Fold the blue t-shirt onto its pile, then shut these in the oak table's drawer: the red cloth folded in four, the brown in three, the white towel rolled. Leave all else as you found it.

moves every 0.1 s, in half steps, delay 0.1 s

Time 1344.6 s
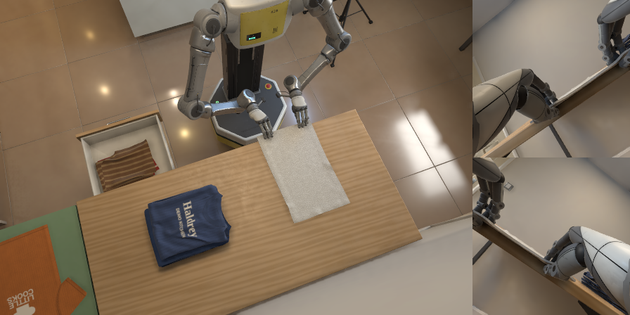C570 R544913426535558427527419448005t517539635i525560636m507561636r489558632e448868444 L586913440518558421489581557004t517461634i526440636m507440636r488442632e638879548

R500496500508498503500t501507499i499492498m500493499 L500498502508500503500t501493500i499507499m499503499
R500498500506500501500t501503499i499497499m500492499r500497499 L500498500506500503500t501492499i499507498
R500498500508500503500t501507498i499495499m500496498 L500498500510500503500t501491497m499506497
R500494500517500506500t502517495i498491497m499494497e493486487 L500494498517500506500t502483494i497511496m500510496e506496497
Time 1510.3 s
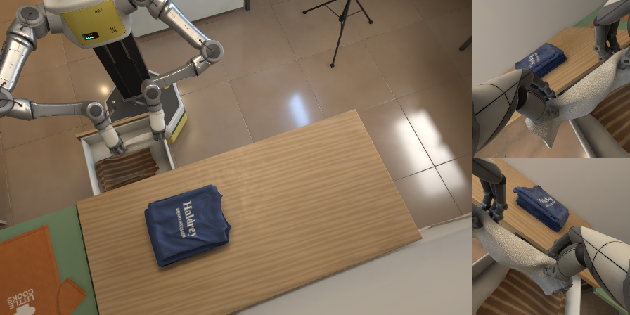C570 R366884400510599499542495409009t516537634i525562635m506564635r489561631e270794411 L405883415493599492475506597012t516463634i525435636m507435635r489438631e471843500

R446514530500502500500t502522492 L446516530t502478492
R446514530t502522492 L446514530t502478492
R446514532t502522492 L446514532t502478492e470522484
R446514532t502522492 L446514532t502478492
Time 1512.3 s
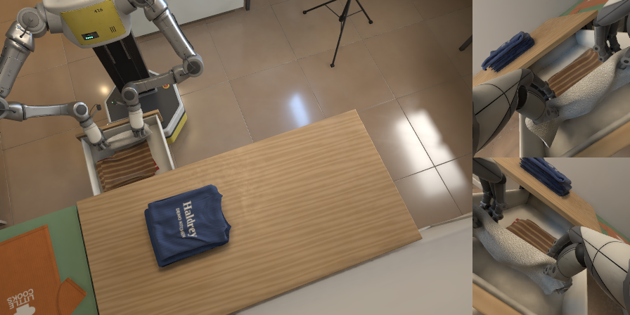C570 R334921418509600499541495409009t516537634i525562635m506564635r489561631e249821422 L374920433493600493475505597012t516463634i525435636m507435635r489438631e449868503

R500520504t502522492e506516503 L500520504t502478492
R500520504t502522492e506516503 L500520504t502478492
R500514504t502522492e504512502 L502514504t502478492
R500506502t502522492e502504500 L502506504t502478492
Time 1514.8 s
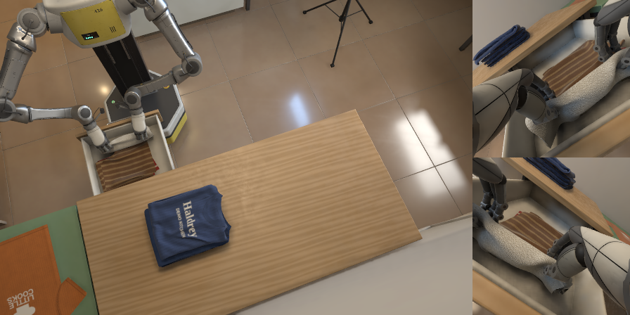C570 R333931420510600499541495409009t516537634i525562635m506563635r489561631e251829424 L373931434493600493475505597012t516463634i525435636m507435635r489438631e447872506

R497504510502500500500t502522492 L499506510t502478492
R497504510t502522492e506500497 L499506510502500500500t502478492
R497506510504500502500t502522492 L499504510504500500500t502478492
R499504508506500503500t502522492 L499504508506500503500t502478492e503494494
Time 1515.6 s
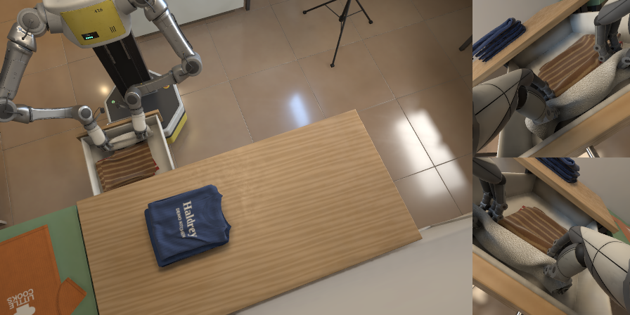C570 R332934423508600505541501409009t516537634i525561635m506563635r489561631e252830424 L372934437491600499475499597012t516463634i525435636m507435635r489438631e447872507

R499504508506500503500t502522492m500493498 L499504508508500501500t502478492
R499504506508500503500t502522492 L499504506508500503500t502478492
R499504506510500503500t502523492 L499504506508500503500t502478492
R497504506510500503500t502523492 L499504506510502503500t502478492
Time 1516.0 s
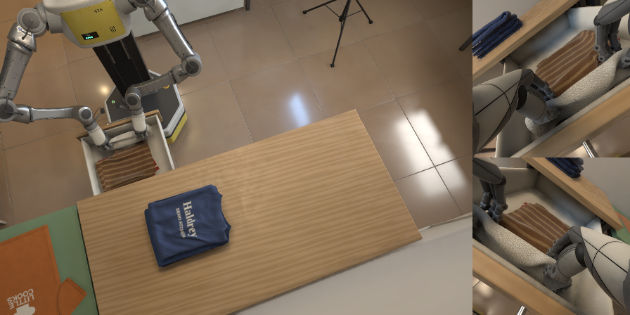C570 R332935424506599509541506409009t516537634i525561635m507563635r489561631e252829423 L372936439490599504475494597012t516463634i525435635m507435635r489438631e447872507

R497504508508500503500t502523492 L499502506510502503500t502478492
R499502506508500503500t503524492 L499502506508500503500t502478492
R500502504t503524492 Lt502478492
R500500502t503524491i498490497 Lt502478492i498512496
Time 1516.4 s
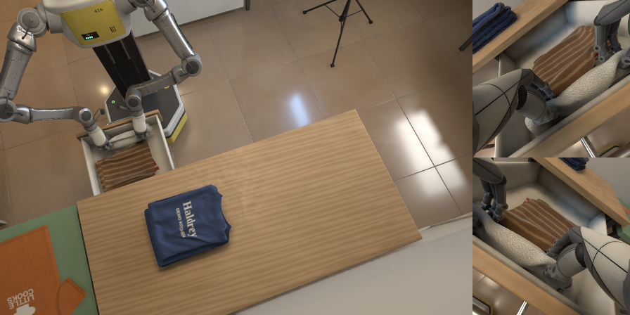C570 R331936426504599516541513410009t516537635i525561634m507562635r489560631e253828422 L371936440488599510476487596012t516463634i525435635m507435635r489438631e447872506

Rt503524491m499493498 Lt502478492r500502499
Rt503524491 Lt502478492
Rt503524491 L502500502t502478492
Rt502517494i499495498m500497499r500501500 L502500502502500500500t501484495i498508497m500503499r500499500
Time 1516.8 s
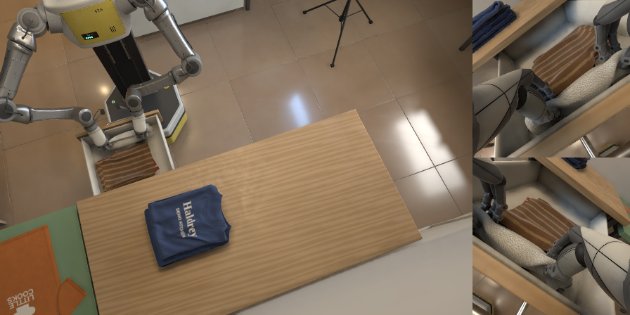C570 R331936426504599516541513410008t516537635i524561635m506562635r489560631e253828422 L371936440488599510476487596012t516463634i525435635m507436635r489438631e447872506

R500500500502500502500t500504498i500504500m501504500r500507500 L502500500t500497498i499499499m500497500r500494500
Rt499495499i500510500m501509500r500510500 L502498500502500500500t499506500i500494500m500493501r500491500
R500498498502500500500t499493499i500510500m500509500r500510500 L502498500t499506499i500494500m500494500r500492500
R502498498502500500500t499493499i500509500m500507500r500507500 L502498500502500502500t499505500i500495500m500495500
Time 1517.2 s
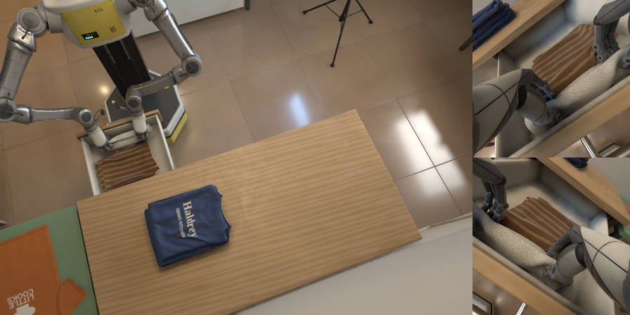C570 R331936425503598517541515410021t516532634i524569635m507570635r489570631e254827422 L372936440487599512476485596023t515469634i525430635m507429635r489429631e447871505

Rt499495499m500505500r500503500 L500498500t500503500i500497500
R502498502502500500500t500499500i500501500m500503500 L500498498502500500500i500498500
R502496500t500498500i500501500m500504500r500502500 L502496498t500502499i500497500m500499500r500499500
Rt499496500i500504500m499507500r500505500 Lt499504500i500494500m500496500r500495500
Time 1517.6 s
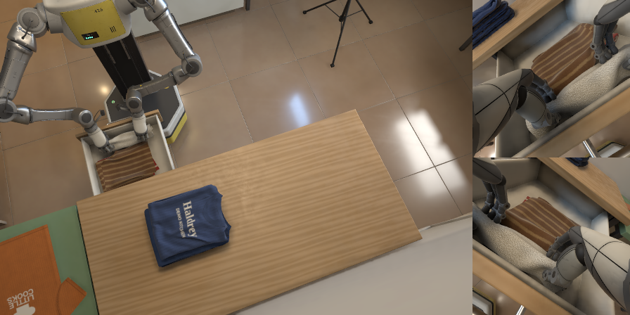C570 R331936425503598519541516410030t515528634i524574635m507574635r489573631e254827422 L372936439487598513476484596029t515472634i525427635m507427635r489427631e447871505

R502496498t499492500i500508500m499511500r500509500 L502496500t499507500i500493500m500493500r500492500
R502496498t498491500i500509500m500511500r500509500 L500496498t499508500i500492500m500491500r500490500
R502496498m500504500 L502496498t499506500m500493500
R502496498 L502498498
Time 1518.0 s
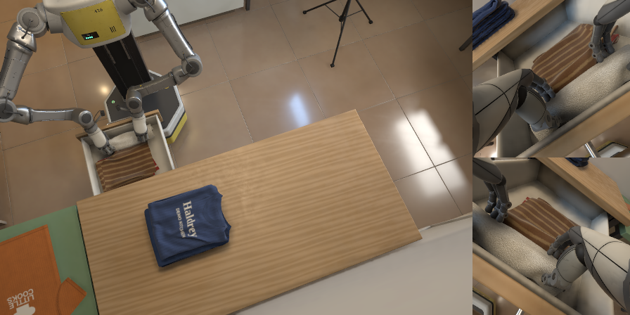C570 R332936424503598519541516410048t514520634i525582635m506586635r489582631e254826421 L372936439487598513476484596045t514480634i525418635m507419635r489418631e447871505

Rm500498500 L502498498
R500496498 L500496498
R500496498t500498500i500502500m500501500r500502500 L502496498t500501500i500499500m500499500r500499500e503492490
R502492498502500502500t499496500i500504500m500503500r500505500e511488491 L502492500t499504500i500496500m500496500r500496500
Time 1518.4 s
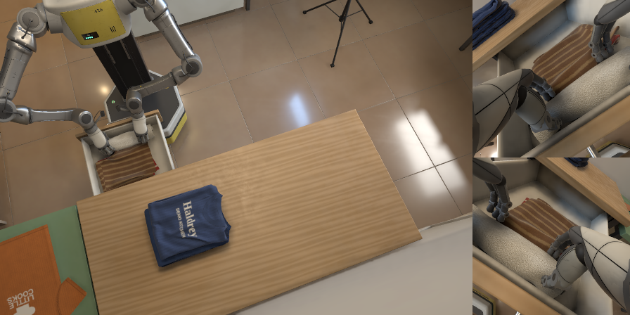C570 R332935423503598519541516410050t513518634i525584635m506585635r489584631e254826421 L372935438487598513476484596049t513482634i525416635m507416635r489416631e447870504

R502488500e513484490 L502488500502500502500
R502486500 L502486500
R500486500502500500500 L500486500502500500500
R500486500 L500486500502500500500
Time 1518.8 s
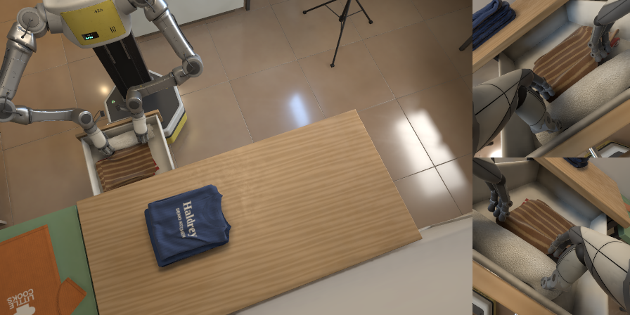C570 R332933423502598520541517410057t513514634i525587635m506587635r489589631e255823420 L372933438486598514476483595057t513486634i525413635m507412635r489412631e448869503

R500484500t500499500i500501500m500501500r500501500 L500484500t500501500i500499500m500499500r500499500
R502476500t500497500i500503500m500503500r500502500 L502476500t500503500i500497500m500497500r500497500
R502466500498500500500 L502468500498500500500
R502462500 L502464500
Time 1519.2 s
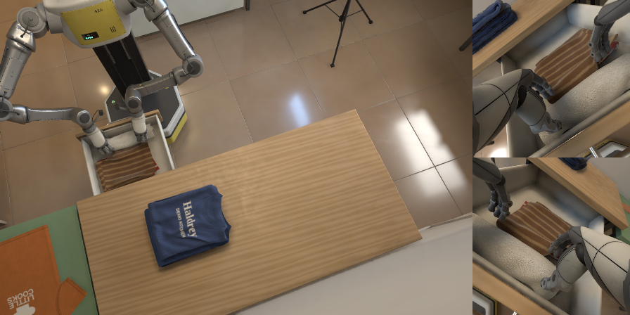C570 R332929423502598520541518410060t512513634i525589635m506589635r489590631e254820419 L372929437486598515476482595060t512487634i525411635m507411635r489410631e449868502

R502464500496500500500e499474494 L500462500496500498500
R502464500 L500462500496500498500
R500466500498500500500 L500466500e506486487
R500478502 L502480500
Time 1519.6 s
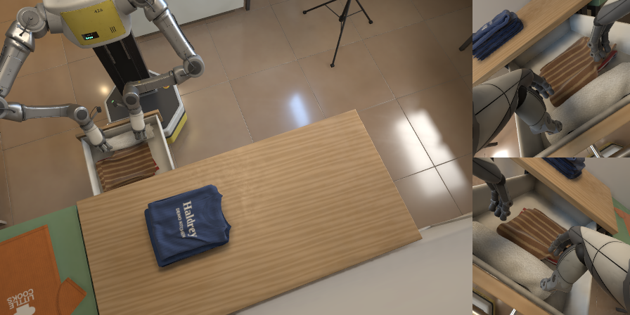C570 R332921422503598518541515410062t512511634i525590635m506590635r489590631e253814418 L372921437487598512476485596062t512488634i525410635m507410635r489409631e450866500

L502492500
R502498502
L500498502498500500500
hold
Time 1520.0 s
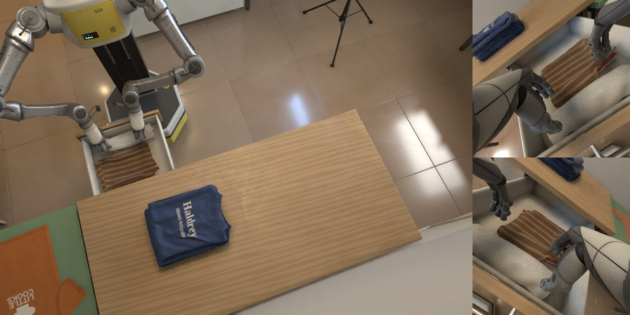C570 R333919422503598518541515410062t512511634i525590635m506590635r489590631e252813418 L373919437487598512476485596062t512488634i525410635m507410635r489409631e451865499

hold
R502476502496500500500t500501500i500499500m500499500 L507474505496500500500t500501500i500499500m500499500r500498500
R502452504492500497500 L513448506494500497500t499503500i500497500m500497500r500496500
R503444506492500497500e490468499 L515438506492500497500r500497500
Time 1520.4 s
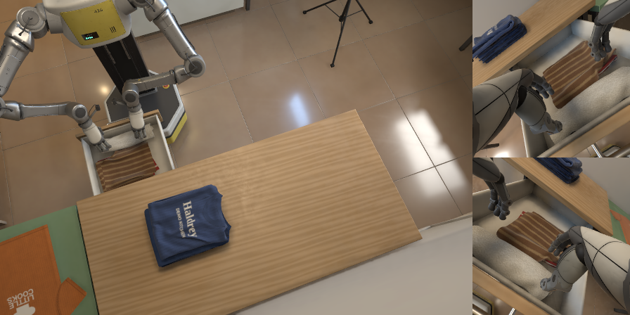C570 R333916422504599516541513410062t512512634i525590635m506590635r489590631e252812418 L374916437487599510475487596063t512489634i525409635m507409635r489408631e452864500

R503448506492500497500t500502500i500498500m500499500r500498500 L517442508492500497500t500501500i500499500m500499500r500499500
R505462511492500497500t500504500 L534460518494500497500t499504500i500496500m500497500r500497500e535478510
R506478515492500497500t500508500i500496500m500498500 L549478526496500498500t499506500i500494500m500494500r500495500e547476528
R506484519490500499500t500501500i500499500m501500500 L559486531496500500500e551478542
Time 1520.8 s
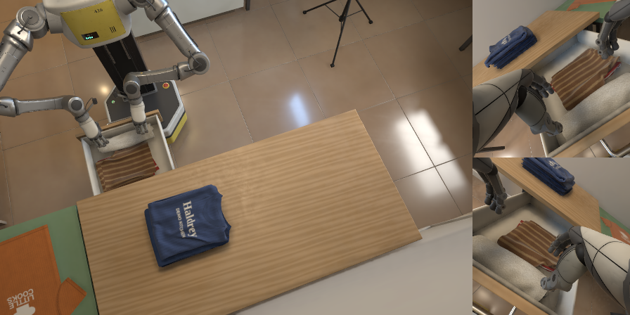C570 R333907423506599510541507409058t513515634i525588635m506589635r489589631e249807419 L380905439489599505475493597070t512492634i525406635m507406635r489405631e457861500

R506486521490500499500t500498500m500499500 L560486533496500500500r500497500e553478547
R504486519492500497500 L560486533496500498500e551476548
R504486519492498497500 L559486531496500498500e548472550
R504486519490500497500 L557486531e546470552
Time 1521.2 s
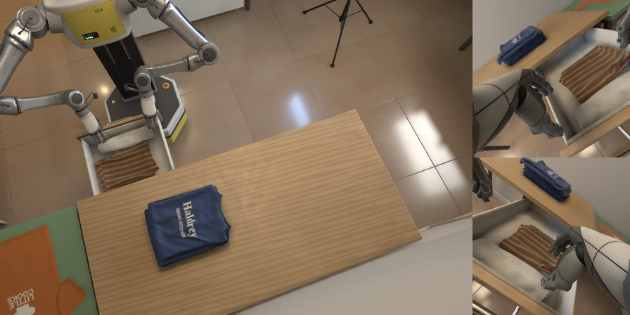C570 R334903427508600503541500409057t513514634i525587635m506588635r489589631e249809419 L393902446490600501475496597079t511497634i525401635m507401635r489401631e468856511

R504486519490500497500 L559486531496500498500e546468552
R504486519492500497500 L559486531494500497500e546464556
R504488519492500497500t500502500i500498500m500499500r500498500 L558488533
R503492523490500497500i500499500m501500500r500497500 L558496535496502498500
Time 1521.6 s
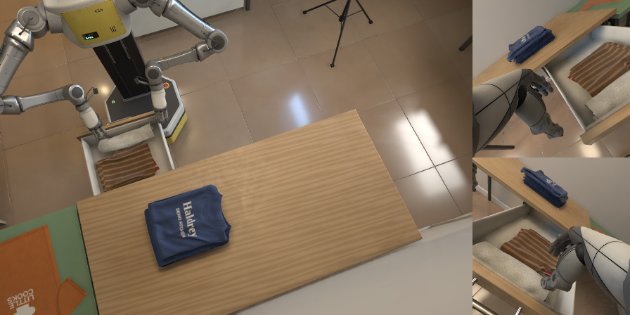C570 R335901430510599497541493409057t513514634i525587635m506588635r489589631e250812419 L406899452492600498475500597079t511497634i525401635m507401635r489401631e479849523

R503496527488502497500t500509500i500495500m500498500 L554506537495506495500
R503498527486502496500t500502500i500499500m500497500 L554510539493508495500
R503498527487502494500t500506500i500497500m500498500 L554512539493508495500e528456568
R505498529489502495500t500497500i500501500m500499500 L554512539493506495500
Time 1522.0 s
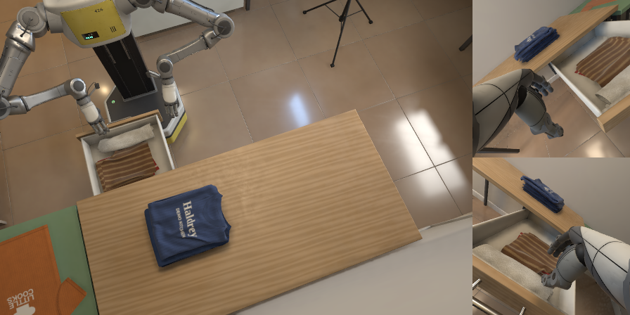C570 R336900435513598488540483410049t513519634i525584635m506585635r489586631e252819420 L418901460495600494480505598079t511497634i525401635m507401635r489401631e486841539

R503500527488502497500e509548511 L554510537493506495500
R503500527486500496500e506552517 L554510537495508495500
R501498526486502496500e504552519 L554510539495508495500
R503498527488502497500e506552521 L554510539493506495500
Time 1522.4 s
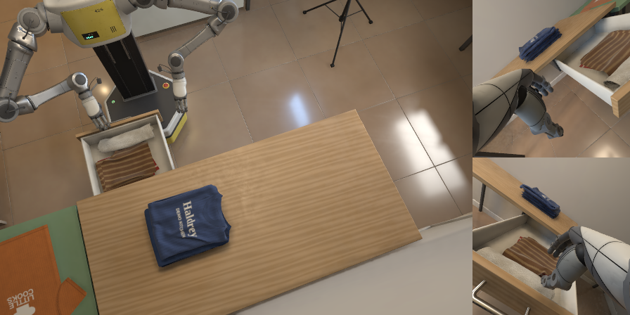C570 R337899440516596478538474411051t513517634i525584635m506585635r489586631e253829423 L431903468498599489486510598079t511497634i525401635m507401635r489401631e491831553

R503498527488502497500e505552523 L554512539493506495500
R503500527486502496500e505552523 L554510537493508495500
R501500524489502495500e505546523 L550510534492506497500
R500500516492500497500e502526514 L530506522496504498500
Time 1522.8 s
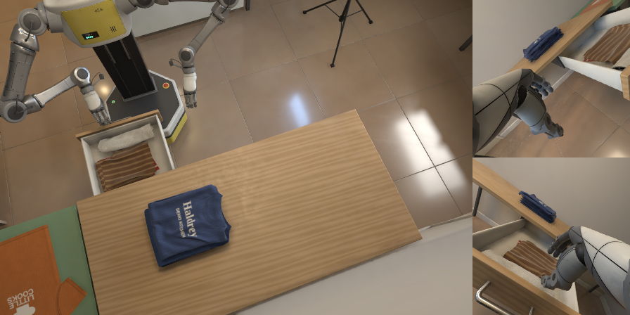C570 R338899445518593469536465414052t513517634i525584635m506585635r489586631e255841428 L443906476501599484492516598079t511497634i525401635m507401635r489401631e492820566

Re502508504
R498500500
L498500500
hold
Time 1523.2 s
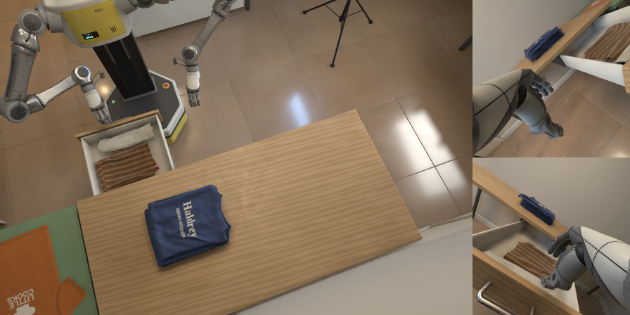C570 R338899446519593467536462414052t513517634i525584635m506585635r489586631e255845430 L446906477502598483493517598079t511497634i525401635m507401635r489401631e492817569

hold
R498498504 L496498502
L496498502
R496500502 L496498502
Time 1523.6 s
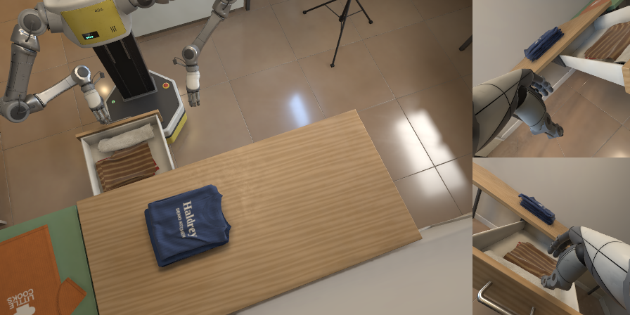C570 R338899447519593467536463414052t513517634i525584635m506585635r489586631e255845430 L445906477502598483493517598079t511497634i525401635m507401635r489401631e492818569

hold
L498498502
hold
R498500484504498502500t501503500i500497500m500497500r500497500e482482498
R496502449509490507500i500499500m500499500r500496500e457446491
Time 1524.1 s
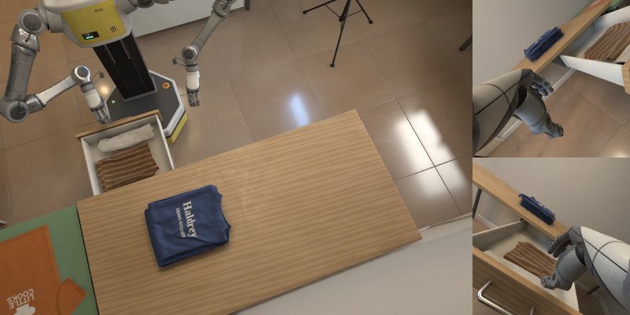C570 R338899447519593467536463414052t513517634i525584635m506585635r489586631e255845430 L445906478502598483493517598079t511497634i525401635m507401635r489401631e492818569

R495502427513484512500t501510499i500495500m500498500
R493500421513482512500t500501500i500499500m500498500
R494498419515482512500t500504500i500497500e471396476
R494498419515484512500t499497500i500501500e480402480
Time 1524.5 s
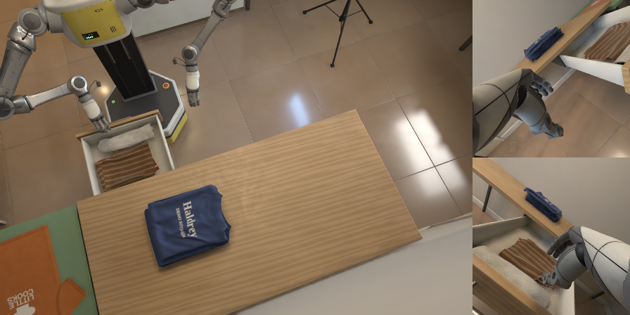C570 R338900433514596477547473416042t514524633i525581635m506583635r489582631e246829426 L445906477502598483493517598079t511497634i525401635m507401635r489401631e492818569

R495506423513484510500t500501500i500498500m500498500r500497500e490420485
R497520427513484510500t500501500i500499500m500500501
R498530429513484510500t500508499i500496500m500498500
R499532427511486509500t500500501i500499500m500498500
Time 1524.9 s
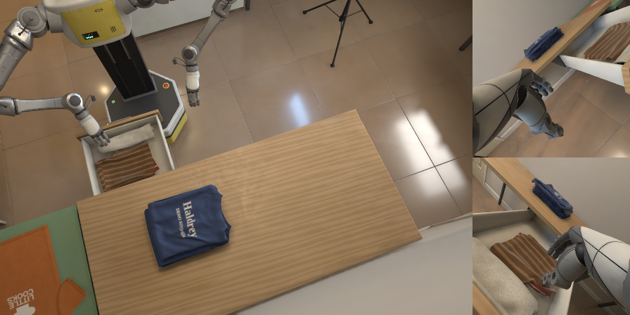C570 R337903417508599489559486420041t514523634i525580635m506581635r489580631e244812422 L445906478502598483493517598079t511497634i525401635m507401635r489401631e492818569

R498534429511486509500t500505500i500497500e522476484
R498534431511486507500t499496500i500501500e532480482
R500524448507488505500t500498500e528488485
R499508476504494502500e513496493
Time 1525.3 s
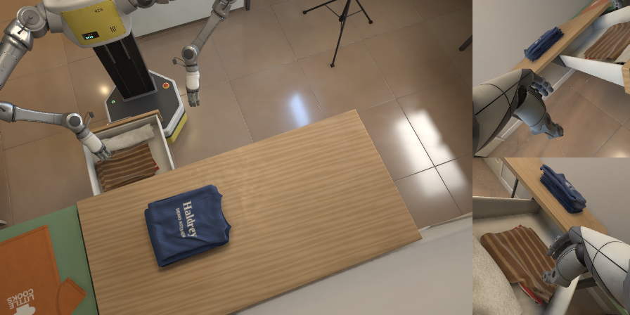C570 R336911401501600498568498427035t515526634i525577635m506579635r489579631e249807419 L445906477502598483493517598079t511497634i525401635m507401635r489401631e492818569

hold
Rt500499500
hold
Rt500499500i500502501m500499500
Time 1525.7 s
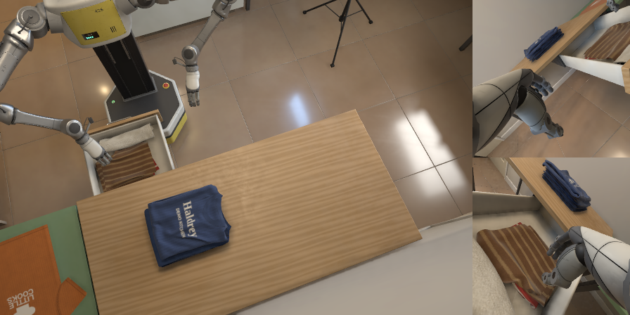C570 R336913398500600500570500429039t514523634i525579635m506579635r489579631e250806418 L445906478502598483493517598079t511497634i525401635m507401635r489401631e492818569

Rt499492501i499510502m499491496r499494498
Rt497481502i496522502m499477478r499479486
Rt496476501i494524500m500470457r500467465
Rt496476498i494520498m501479452r501471450
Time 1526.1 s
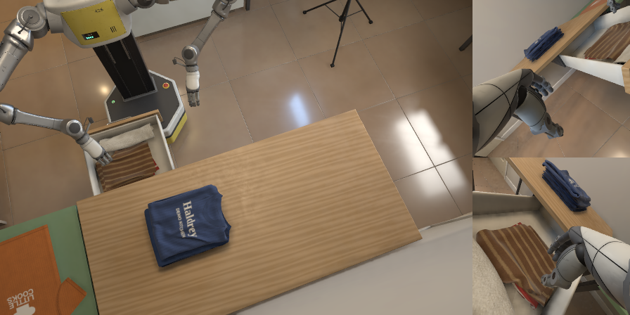C570 R337913398500600500570500429047t513515635i523590637m506568629r488571627e250807418 L445906477502598483493517598079t511497634i525401635m507401635r489401631e492818569

Rt498484497i495513497m501492469r501487457
Rm501498490r501498476
Rm500500497r500500492
Rr500500497
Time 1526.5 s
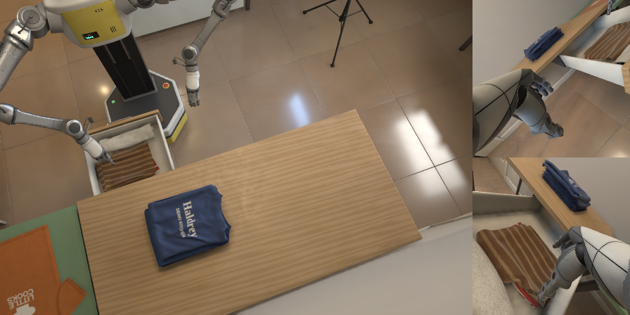C570 R337913398500600500570500429072t509491633i517611635m506547582r489543574e250807418 L445906477502598483493517598079t511497634i525401635m507401635r489401631e492818569

R500502504498496500500t501505501i500496501
R499506512498486498500t501509501i500493501
R498510516498478496500t502511500i500491500
R498510516497478496500t502510500i500494499
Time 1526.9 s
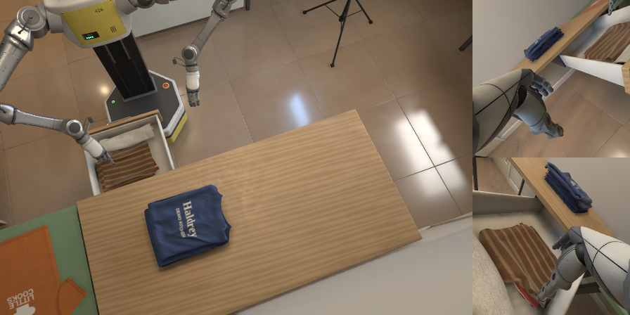C570 R337913399501600499573499432065t509495634i516604637m506547581r489543571e249808419 L445906477502598483493517598079t511497634i525401635m507401635r489401631e492818569

R498510516497478496500t502509500
R498512516498478496500t501504500i500496499
R500510516498478496500t501504500
R500510518498476496500t499500500i500499500
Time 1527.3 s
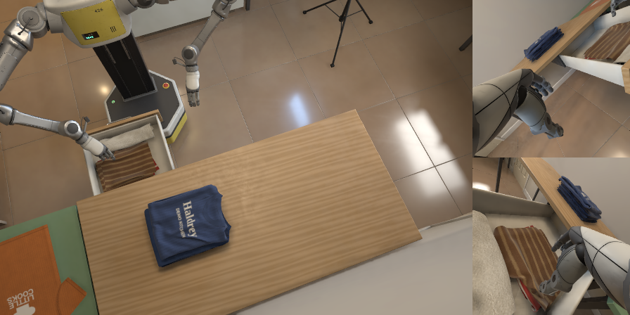C570 R337916402504600497584496446050t511506634i516598636m506547581r489543571e246811421 L445906478502598483493517598079t511497634i525401635m507401635r489401631e492818569

R498510516498476496500t500507500i500494500m500500498r500500499
R498510514498478496500t500501500i500498500m500500499r501500500
R498512514499480494500t501504500i500495500
R499512512499482494500t501504500i500495500m500500501
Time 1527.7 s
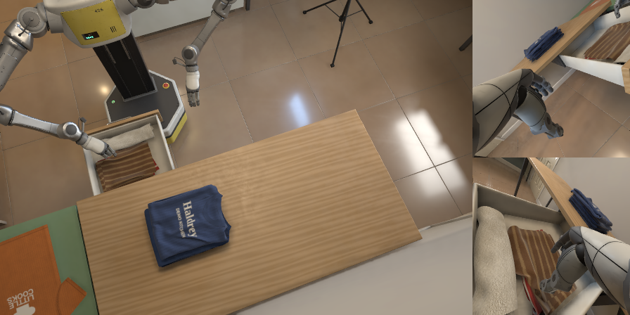C570 R337919406507600497592493462043t512510634i516592635m506547580r489543571e243816424 L445906477502598483493517598079t511497634i525401635m507401635r489401631e492818569

R497512510498484496500t502508500i500491500
R499510508500486496500t502510500i500490500r499500500
R499512508500486496500t502509500i500495500
R499512510500486496500i500495500
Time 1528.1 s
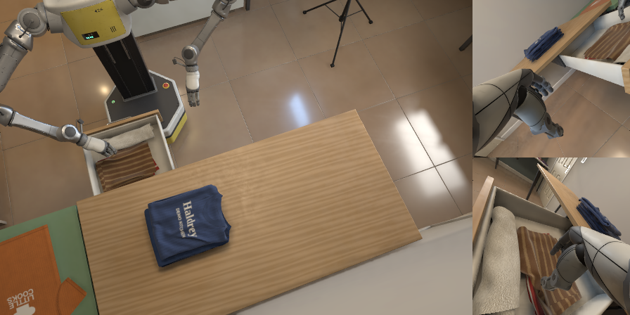C570 R337921408511599497596489474032t513517634i516584636m506547580r490543571e240822427 L445906477502598483493517598079t511497634i525401635m507401635r489401631e492818569

R497512510498486496500t499499500i500495500m500500499
R499512510498484496500t500506499i501487498m500500497r500500497
R499512508498484496500t500499500i500499500m500501500r501500500
R499512508500486496500t500502500i500499500m500500501r500500501
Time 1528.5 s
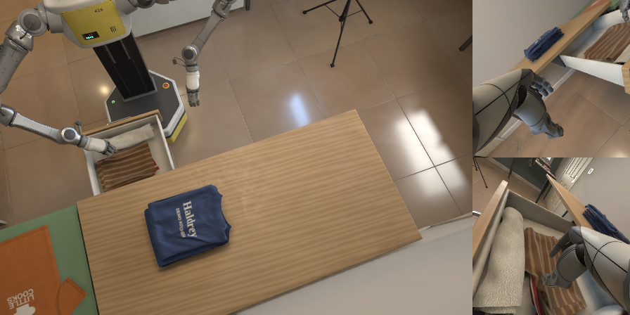C570 R337924409513599498598486485024t514521634i517577635m506547579r489543571e238827430 L445906477502598483493517598079t511497634i525401635m507401635r489401631e492818569

R497512510500486496500i499505501
R497510510498486496500m500500501
R497508508498488496500
hold
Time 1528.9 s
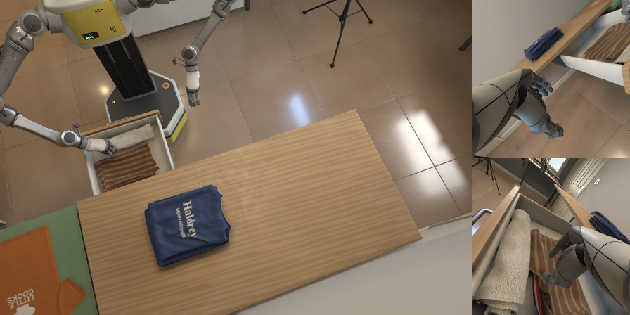C570 R337927411516599499599483496023t514523634i517578636m507547580r489543572e237833433 L445906477502598483493517598079t511497634i525401635m507401635r489401631e492818569

hold
hold
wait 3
R502500500
hold
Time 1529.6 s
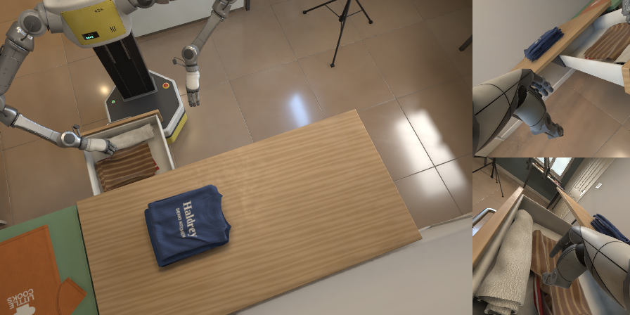C570 R337928412518598500598482499023t514523634i516578636m507547580r489543572e237834434 L445906477502598483493517598079t511497634i525401635m507401635r489401631e492818569

hold
hold
R498506504501490494500t500501500i500499500e498530518
R497516508502482486500
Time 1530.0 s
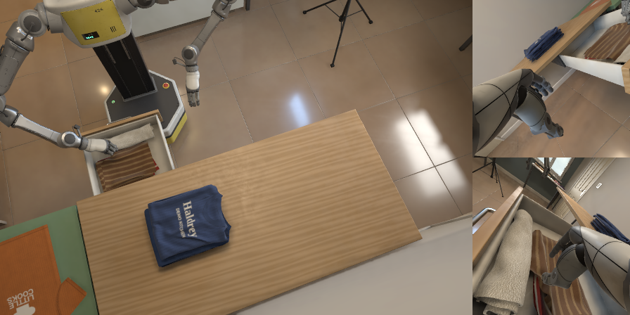C570 R337928411518598500598482500023t514523634i516578636m507547580r489543572e238834434 L445906477502598483493517598079t511497634i525401635m507401635r489401631e492818569

R495522509502480484500
R497520508502480482500
R497520506502478482500
R499520506502480484500t500501500i499498500
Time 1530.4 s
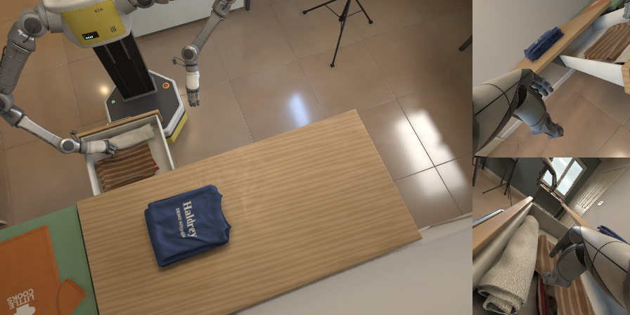C570 R337932413530595505594470515022t514524634i517578636m507547580r489543572e237845441 L445906478502598483493517598079t511497634i525401635m507401635r489401631e492818569

R500520504501488490500t500503499i500496499r500500499
R500518502501496494500t501508499i501491498m500500498r500500497
R500516502501500494500t500500501i500499500m501500500r501500500
R498516502501502494500t500503500i500496500m500500499r501500500
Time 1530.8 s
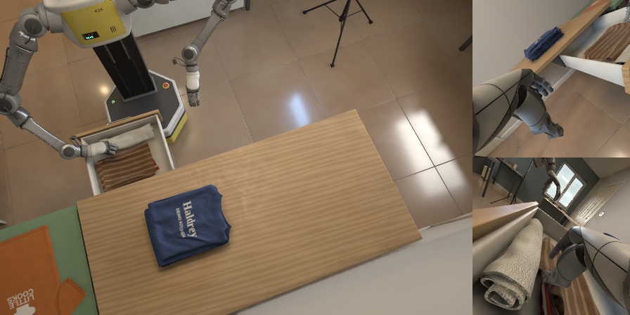C570 R338937414537592509590462522014t515529633i517572634m507547579r489543570e241853444 L445906477502598483493517598079t511497634i525401635m507401635r489401631e492818569

R500516502500502496500t499497501i499504501m500500501r500500502
R502514502500500496500t500501500i499500500
R502510502502500496500t501504500i500498500
R506504503502500496500t501505500i500496500
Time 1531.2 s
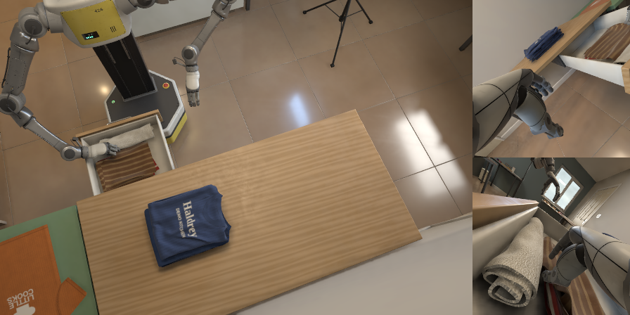C570 R338940414540591509589459521017t515527634i516574635m507547580r489543572e243856446 L445906477502598483493517598079t511497634i525401635m507401635r489401631e492818569

R508500503i500496500
R508500503498500498500t500501500i500499500
R508500503498500496500t501508498i501492498m500500499r500500498
R506502503500500496500t500501500i500498500m500500501r500500499
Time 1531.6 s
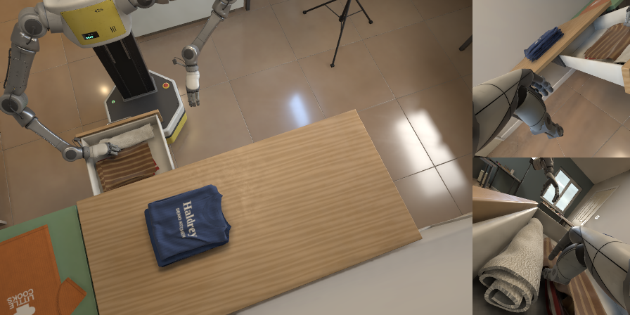C570 R340941414542590510588456521010t516532634i517570635m507547580r489543572e244858446 L445906477502598483493517598079t511497634i525401635m507401635r489401631e492818569

R504500502t500505499i500494499m500500499
Rt499497501i499503501m500500501r500500501
Ri500502501
hold
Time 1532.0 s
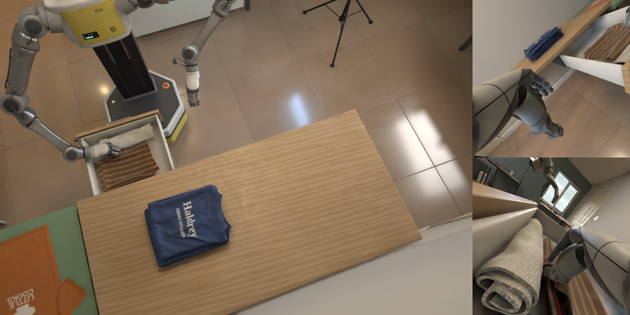C570 R341941415543589510587455521006t516535634i517567635m507547580r489543571e245859447 L445906477502598483493517598079t511497634i525401635m507401635r489401631e492818569

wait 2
Rt501503500i500496500
R498500502500500502500t501505500i500494500
R498502502i500494500
R500502502500500502500t501504500i501493500
